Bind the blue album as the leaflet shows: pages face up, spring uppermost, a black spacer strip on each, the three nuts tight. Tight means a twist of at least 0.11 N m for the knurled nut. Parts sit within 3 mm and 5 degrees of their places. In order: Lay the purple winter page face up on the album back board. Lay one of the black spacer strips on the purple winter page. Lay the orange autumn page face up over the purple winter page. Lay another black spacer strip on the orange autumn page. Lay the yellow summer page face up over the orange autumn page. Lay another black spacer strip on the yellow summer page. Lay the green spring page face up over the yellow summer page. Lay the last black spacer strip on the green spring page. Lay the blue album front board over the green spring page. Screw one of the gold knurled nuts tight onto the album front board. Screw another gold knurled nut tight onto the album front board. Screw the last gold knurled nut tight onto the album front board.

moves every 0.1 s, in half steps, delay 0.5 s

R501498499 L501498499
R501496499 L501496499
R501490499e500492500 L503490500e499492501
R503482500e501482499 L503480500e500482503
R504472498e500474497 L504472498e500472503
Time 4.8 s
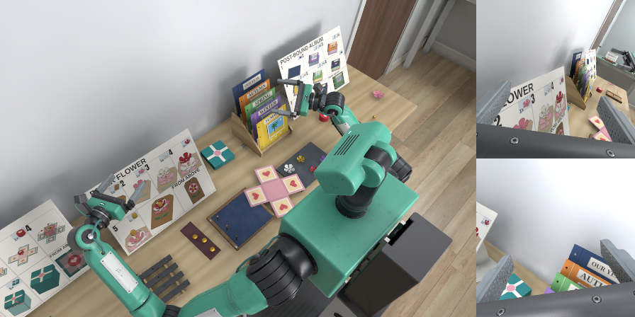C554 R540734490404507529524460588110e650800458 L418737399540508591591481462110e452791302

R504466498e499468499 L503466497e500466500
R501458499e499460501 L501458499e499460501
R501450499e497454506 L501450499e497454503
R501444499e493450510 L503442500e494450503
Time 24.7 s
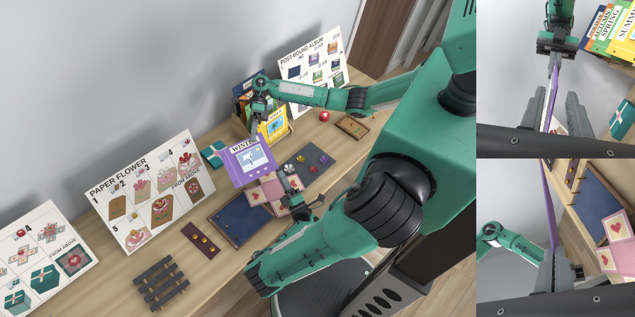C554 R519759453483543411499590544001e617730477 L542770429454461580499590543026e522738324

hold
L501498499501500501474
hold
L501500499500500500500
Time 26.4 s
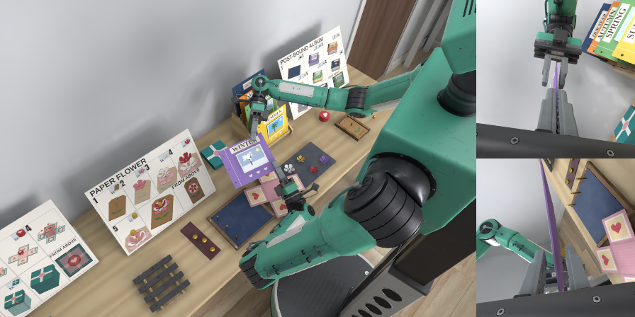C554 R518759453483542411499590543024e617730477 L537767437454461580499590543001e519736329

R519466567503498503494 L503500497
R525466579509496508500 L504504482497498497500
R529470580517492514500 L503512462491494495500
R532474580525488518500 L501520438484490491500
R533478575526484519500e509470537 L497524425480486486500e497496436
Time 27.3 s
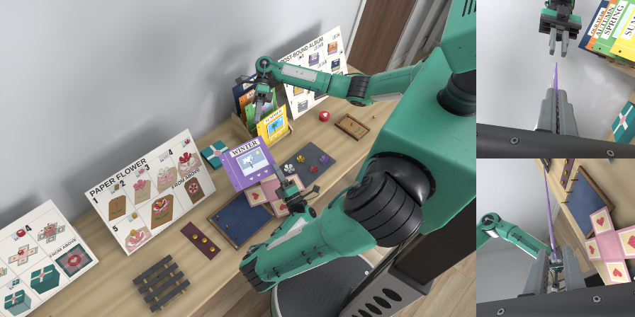C554 R523751472483547413493587549018e620723487 L538768433452464580500591541001e520736325

R532482577527484520500 L479562461481486488500e511502480
R532478577527484520500 L488578475488492492500e521512501
R532480577527486520500 L497572489e523516514
R530480578527486520500 L500554494499498499500e519514515
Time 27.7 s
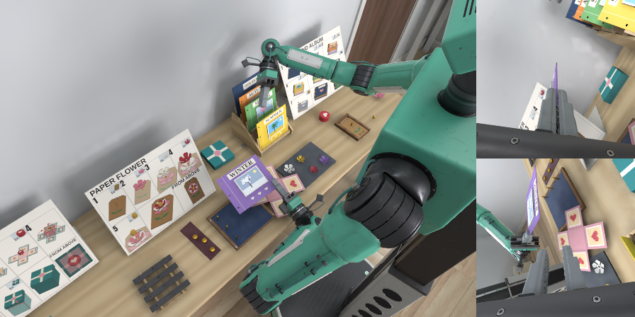C554 R529747489484561422474574562018e624717494 L535773418439485578507597524001e519735312

R529478577527486520500 L501528499
R529480577527484520500
R520496577527484520500
R508516576526486519500
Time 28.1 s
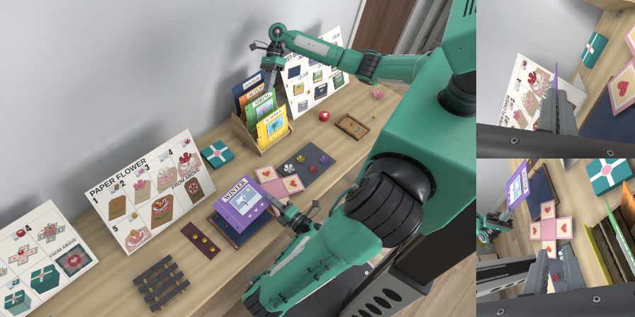C554 R535743505482573434457555572018e629711501 L531785409431502573516598512001e521735306

R489544561520490514500
R476562540513494510500
R472560521507498504500
R479544508
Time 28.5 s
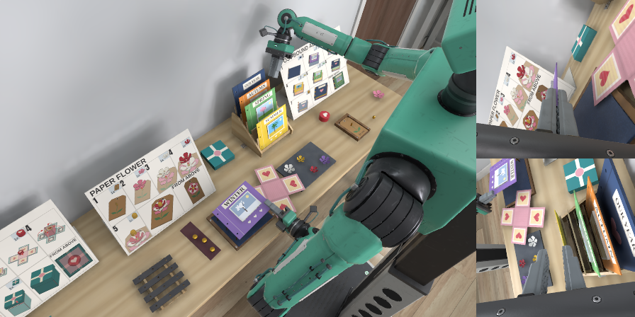C554 R541740523477581446443533575018e635705507 L531793409431503572516598511001e524737308

R489520500
hold
hold
R501498496
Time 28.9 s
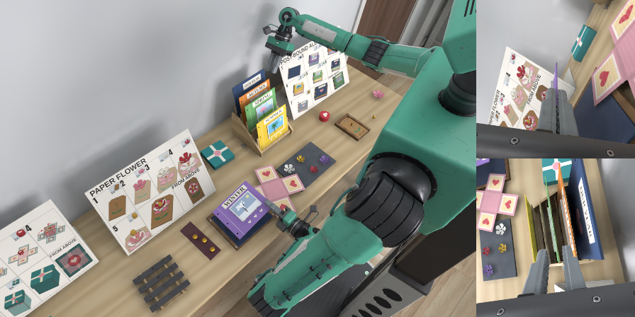C554 R540748536471585456434516573018e632703508 L531793409431503572516598511001e524737308

hold
hold
hold
R500496494
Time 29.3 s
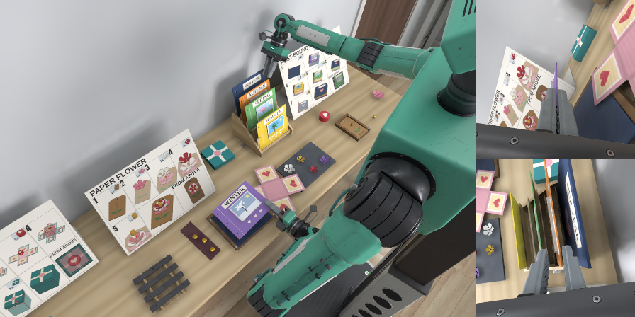C554 R537754537471586457434515574018e628704507 L531793409431503572516598511001e524737308

hold
hold
hold
L499508499
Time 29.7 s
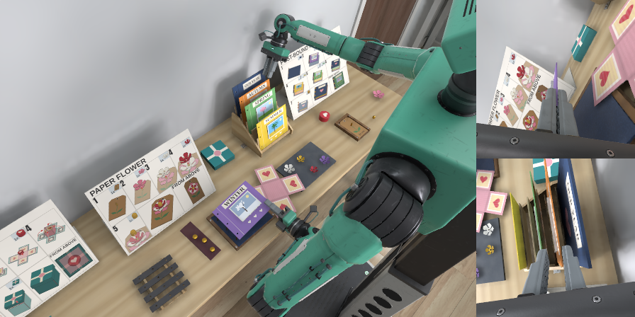C554 R537754537471586457434515574018e629704506 L531793409431503572516598511001e524737308

L497516500
L499520499
L500520497
L500522497
L500522497
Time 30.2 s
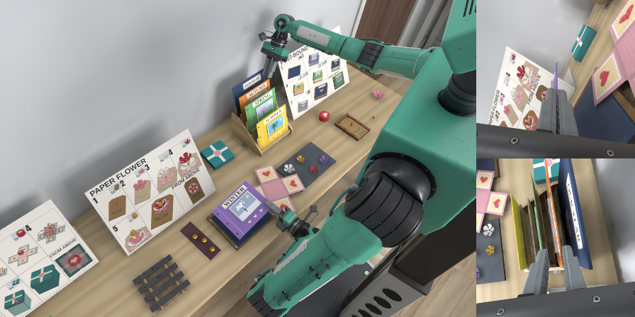C554 R537754537471586457434514574018e629704506 L531793409431503572516598511001e524737308

L501520499
L501518499
hold
hold
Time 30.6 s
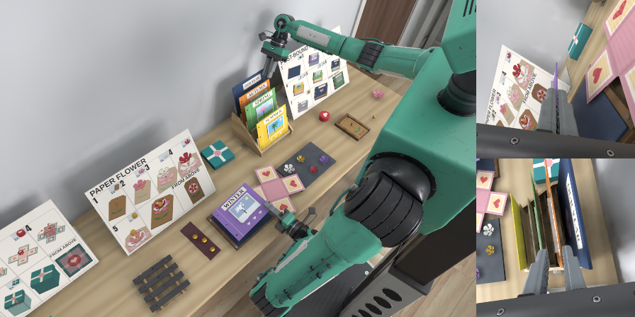C554 R537754537471586457434515574018e629704506 L530797409431503572516598511001e526738310

L500498497
hold
L500498497500500500517
hold
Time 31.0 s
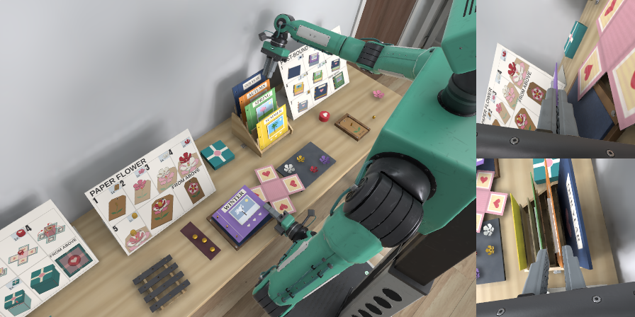C554 R537754537471586457434514574018e629704506 L530801409431503572516598511001e528740311

hold
hold
L500500497500500500518
hold
hold
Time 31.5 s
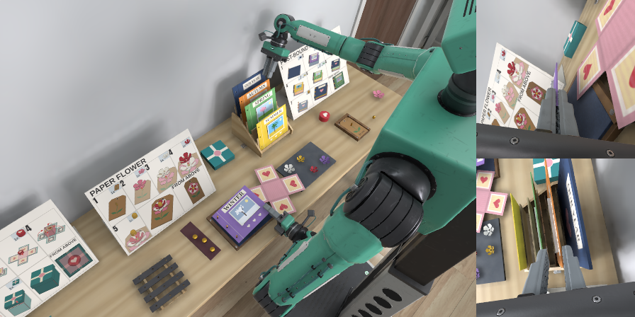C554 R537754537471586457434515574018e629704506 L530801409431503572516598511011e528740311

L501498499
L501498499500500500518
hold
hold
